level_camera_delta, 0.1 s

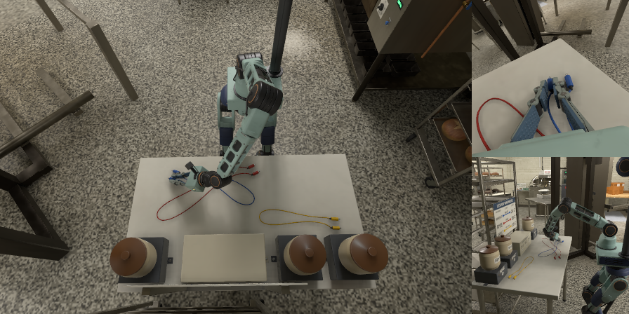R -295 1066 424, -79 56 23, 28 0 96, 13. Base. Camera 1092, -1 89 45, 100 2 0

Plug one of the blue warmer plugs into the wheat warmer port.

R499463497500488498487 B500500500
